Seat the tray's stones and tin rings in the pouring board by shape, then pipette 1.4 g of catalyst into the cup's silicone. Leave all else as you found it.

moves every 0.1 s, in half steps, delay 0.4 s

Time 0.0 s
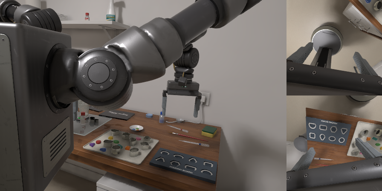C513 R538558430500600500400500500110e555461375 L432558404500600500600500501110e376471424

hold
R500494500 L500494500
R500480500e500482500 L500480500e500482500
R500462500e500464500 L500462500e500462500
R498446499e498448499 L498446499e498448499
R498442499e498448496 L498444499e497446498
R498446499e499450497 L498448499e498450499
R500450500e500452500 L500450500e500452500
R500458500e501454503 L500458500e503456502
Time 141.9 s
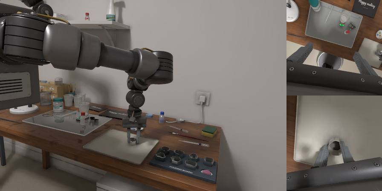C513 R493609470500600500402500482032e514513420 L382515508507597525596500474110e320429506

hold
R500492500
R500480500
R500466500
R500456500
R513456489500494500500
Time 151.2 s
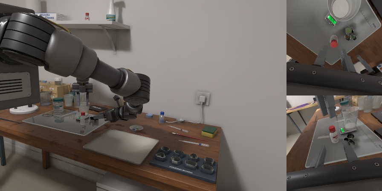C513 R433596517410526535536500593046e492539434 L415583524500600500598500521035e362482525

hold
hold
R477506507 L500522500500506500500
R453510516 L498542499500512500500
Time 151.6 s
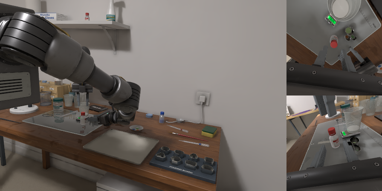C513 R428599519409521536537500593046e487544435 L415583524500600500598500521035e362482525

R435514521 L498558499
R439514523 L498554499500506500500e513530498
R448510520 L498546499
R461508514 L501532498500502500500
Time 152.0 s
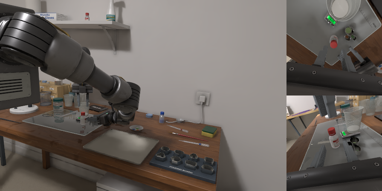C513 R424600520409521536537500593046e484545437 L415586524500600500598500518035e362484525

R480504506 L501518498
R492502502
hold
hold
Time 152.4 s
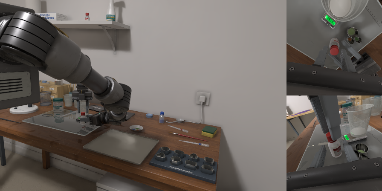C513 R414602524409521536537500593046e476547441 L415595524500600500599500515035e365489525

R500500500
hold
R500500500500500500494 L500500500500500500494
hold
R500500500500500500494
L500498500500500500494
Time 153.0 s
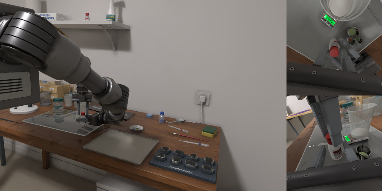C513 R413602524409521536537500593046e475547441 L415596524500600500599500515035e365490525

R500500500500500500494
L500498500500500500494
R498500499500500500494 L498500499
L498500499500500500494
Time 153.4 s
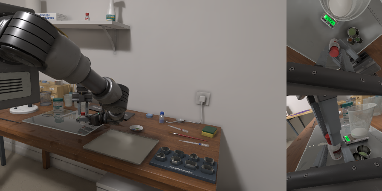C513 R414602524409521536537500593036e475547441 L415596524500600500599500515024e365490525

R500500500500500500494
L500500500
hold
hold
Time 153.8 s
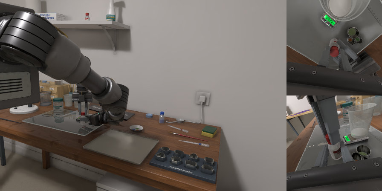C513 R413602524409521536537500593030e475547441 L415596524500600500599500515022e365490525

hold
L500500500500454500500
R500502500 L500500500500406500500
L500500500500372500500
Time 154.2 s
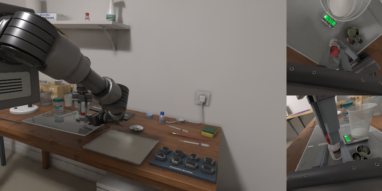C513 R413602524409521536537500593030e475547441 L415596524500600500599500515022e365490525

L500500500500368500500
R499502502500502500504 L500500500500366500500
L500498500501368498500
L500500500500370500500
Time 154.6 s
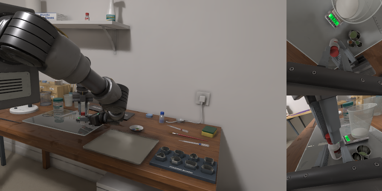C513 R414602524409521535536500593029e474547441 L415596524500600500587500549023e363493526

L500500500500370500500
L500500500500370500500e497508501
L500498500500372500500
L500498500500370500500e502498501
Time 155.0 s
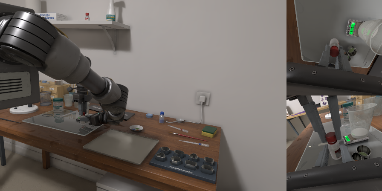C513 R413602524409520535536500593029e474547441 L415596524500600500521500598022e360500527

L502498501500370500500e500502500
L500498500500370500500e504494500
L500498500500370500500e500498500
L500498500500372500500e504492500
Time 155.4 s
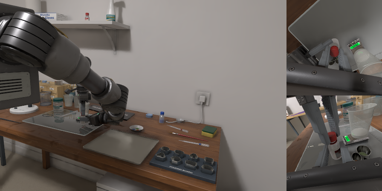C513 R413602524409520536536500593029e474548441 L415595524500600500441500581022e359502527

L500498500500372500500
L500498500500370500500e500498500
L500498500500370500500e502506501
L500498500500370500500e503492499
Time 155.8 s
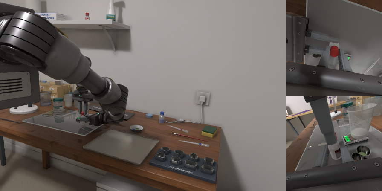C513 R413602525409521536536500593029e474547441 L415595524500600500402500519022e360501527

L500498500500370500500e500498500
L500498500500370500500e498494499
L500498500500370500500e500502500
R501502498 L500498500500370500500e498498499
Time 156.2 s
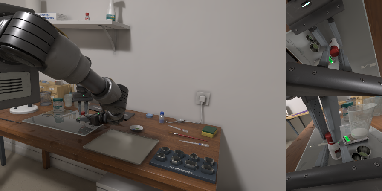C513 R413602525409521536536500593029e474547441 L415595524500600500427500432022e360501527

L500498500500372500500e498498499
L498498499500370500500e502498501
L500498500500378500500
L500494500500416500500
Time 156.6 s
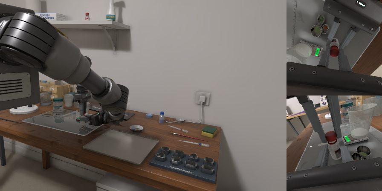C513 R413602525409520536536500593029e474547441 L415595524500600500502500400022e360501527

L500494500500460500500
L500494500
hold
hold
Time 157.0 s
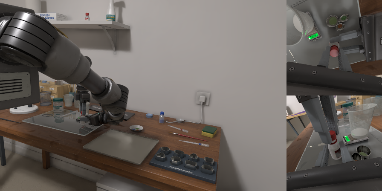C513 R413602524409520536537500593029e474548441 L415595524499600500574501432022e360502527

hold
L496474500500502500500e492476502
Re500498500 L487448499500506500500e484446507
L462428500501514498500e458426514
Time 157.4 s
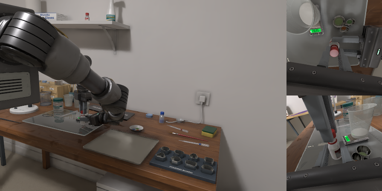C513 R413602524409520536537500593029e474548441 L415594524499600500580501439022e359502527

L437436499500522500500e436430520
L427486500498524499500
L434544500497520501500
L458596500499512502500
L483608501
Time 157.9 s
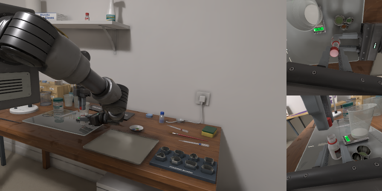C513 R413602524409520536537500593029e475548441 L411584524500600501576500435022e353491529

L497606501
L500590500
L500566500
L500542500
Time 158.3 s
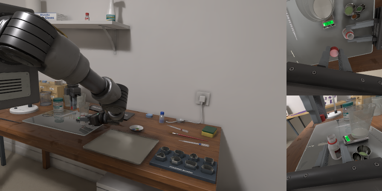C513 R413602524409521536536500593029e475547441 L400593524500600500568500427022e347499531

L502520501
hold
hold
L500500500
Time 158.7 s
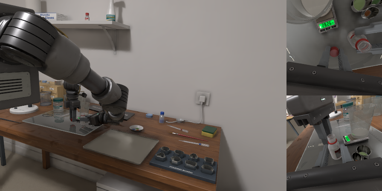C513 R413602524409521536536500593029e475547441 L400609524500600500568500427022e348509530

hold
L500500500500500500511
hold
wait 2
L500486500
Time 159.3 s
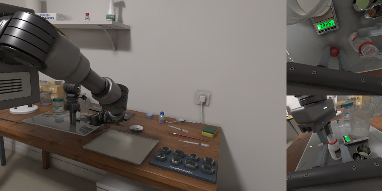C513 R413602524409520536536500593029e474547441 L400611524500600500568500427022e348510530

L500460500
L500434500500520500500
L500420500500552500500
L499414502499582502500
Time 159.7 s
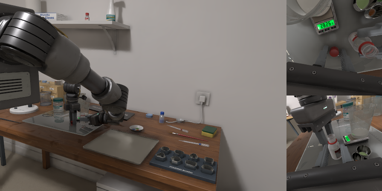C513 R413602524409520536536500593029e474547441 L400610524500600500568500427033e348509530

L500410500499596502500e497418501
L501412503499602502500e497416498
L498422508500602500500e493422496
L491440523500602500500
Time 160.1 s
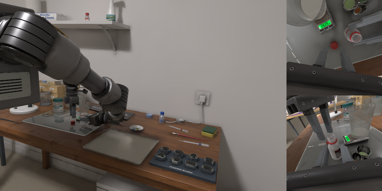C513 R413602524409520536536500593029e474547441 L400598524500600501552500415033e347502531

L484456542499602502500
L476478563499602502500
L470498580500604500500
L466512587500602500500e480488502
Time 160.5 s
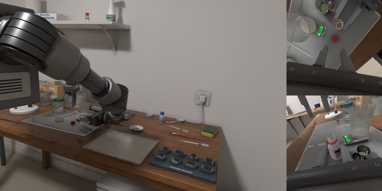C513 R413602524409520536537500593029e474547441 L400583525500600500489500401033e346487531

L466516587500604500500e485498502
L467514585500604500500e483508504
L468516583500604500500e484524507
L467516585503604499500e487526506
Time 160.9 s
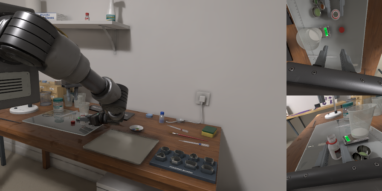C513 R413602524409520536536500593029e474547441 L394579539500600500424500435033e341481531

L466518587502604501500e497532505
L469514582500594500500e500532504
L475512567500578500500e505530503
L482508545501554498500e499520502
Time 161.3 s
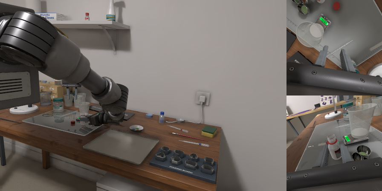C513 R413602524409520536537500593029e474547441 L389582553500600499401500488033e339482532

hold
L499500506
hold
hold
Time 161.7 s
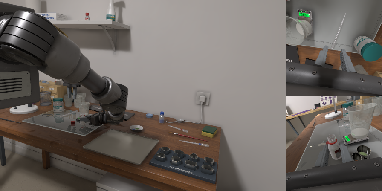C513 R413602524409521536536500593029e474547441 L383585568500600500412500547033e339489533

hold
hold
hold
hold
L500502500
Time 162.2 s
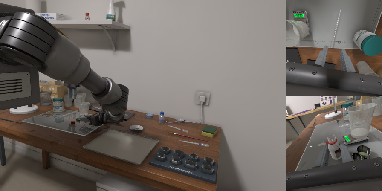C513 R413602524409521536536500593029e475547441 L383585568500600500413500549033e339489533

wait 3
L506518509500500500494
L511540516
L517570522
L517586522499502502494e554580489
Re498500499 L512590515e546584486
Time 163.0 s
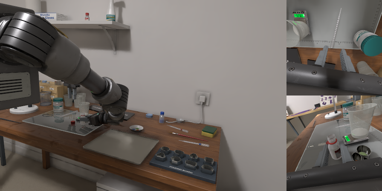C513 R413602524409521536536500593029e475547441 L383585569500600500413500549033e339489533

L506580506502500501497
L501558503
L499540502
L502526501
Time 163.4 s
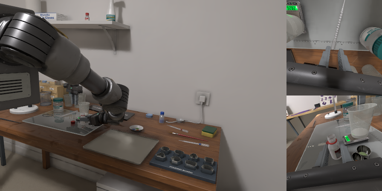C513 R413602524409520536536500593029e475548441 L386600572500600499413500550021e349503531

L502522501
hold
hold
L500500500
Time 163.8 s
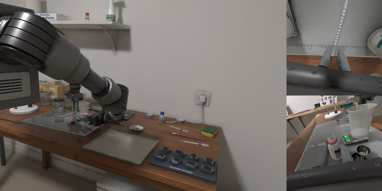C513 R413602524409521536537500593029e475547441 L386609573500600500413500550018e352510529

hold
hold
L500500500500500500494
hold
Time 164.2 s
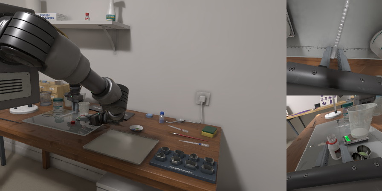C513 R413602524409521536536500593029e475547441 L386611573500600500413500550018e352512529

L500500500500500500495
hold
L500500500500500500497
hold
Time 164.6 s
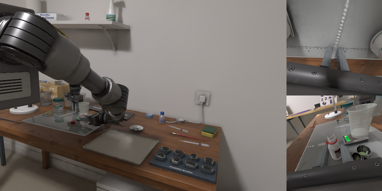C513 R414602524409521536536500593029e475547441 L386611573500600500413500550012e352512529

L500500500500500500497
hold
hold
L500500500500500500504
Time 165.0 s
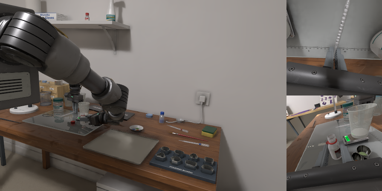C513 R413602524409521536536500593029e475547441 L386611573500600500413500550006e352512529

hold
hold
hold
hold
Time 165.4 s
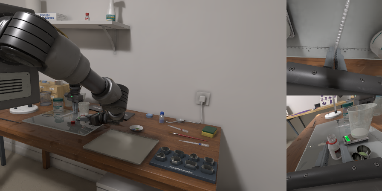C513 R413602524409521536536500593029e475547441 L386611573500600500413500550005e352512529

L500472500
L502444501
L502410501
L500398496498502499500
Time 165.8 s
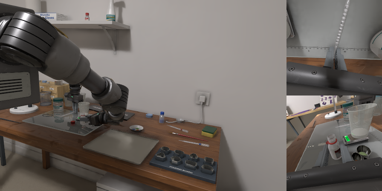C513 R413602524409521536536500593029e475547441 L386611573500600500413500550005e352512529

L505386491503512495500
L512388481510528492500
L524400468518548485500
L532412456524562477500
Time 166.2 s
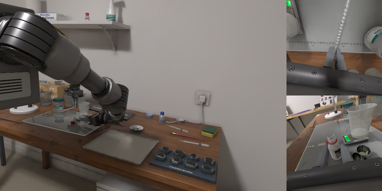C513 R413602524409520536536500593029e475547441 L386597573500600501413500550005e347501531

L539424449528568466500
L541432448528566454500
L544438443525564447500e370494493
L545442438523560444500e380516490
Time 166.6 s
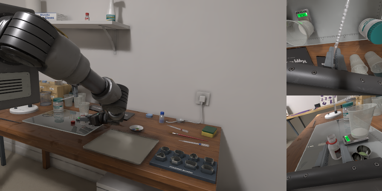C513 R413602524409520536536500593029e475547441 L390577568510599510430500571005e333486533

L548444433517558438500e385536485
L547448430509554433500e393554484
L545452431505554430500
L544454428503554429500
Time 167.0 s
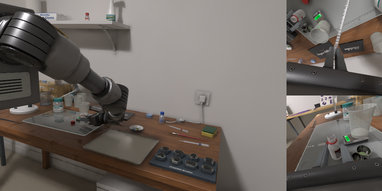C513 R413602524409521536537500593029e475547441 L398565557545588515465502594005e310483532

L544462424502552428500
L545470419496548427500
L540484419489542425500
L535500423484538427500
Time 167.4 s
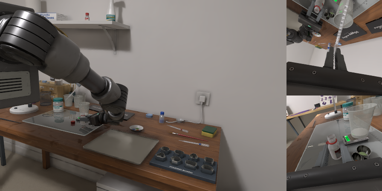C513 R413602524409521536537500593029e474547441 L406555544580560497501504600005e293493530

L526520439487526445500
L519534458490514466500
L508528479
L504516490498502496500
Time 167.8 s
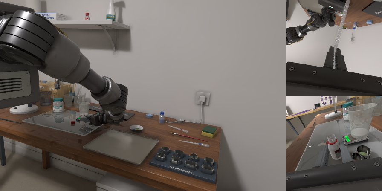C513 R413602524409521536536500593029e474547441 L413551530593524473528501596005e291505529

hold
hold
hold
L500520500
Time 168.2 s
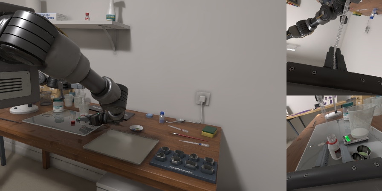C513 R413602524409520536536500593029e474547441 L416555523593502464536500593005e297521527

L499538502
L499552502
L499554502
L500554500
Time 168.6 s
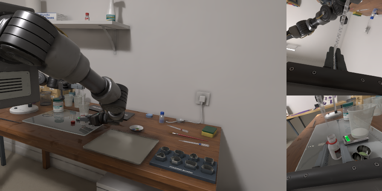C513 R413602524409520536536500593029e474547441 L416555523593502463537500593005e297521527

L501552498
L500548500
L500538500
L500524500
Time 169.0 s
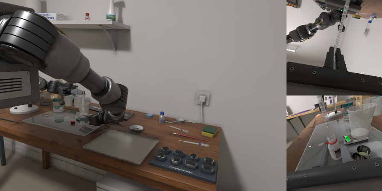C513 R413602524409521536536500593029e474547441 L416565523593502463537500593005e299526527

L500510500
hold
hold
L500500500500500500509
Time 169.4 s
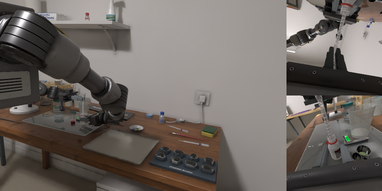C513 R413602524409521536536500593029e474547441 L416573523593502463537500593005e302532525

hold
L500500500500500500509
hold
L500500500500500500509
hold
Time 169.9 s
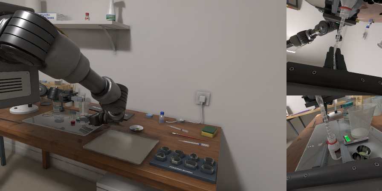C513 R413602524409521536536500593029e474547441 L416573523593502463537500593006e302532525

L500500500500500500509
Le504494505
L500500500500500500509
hold
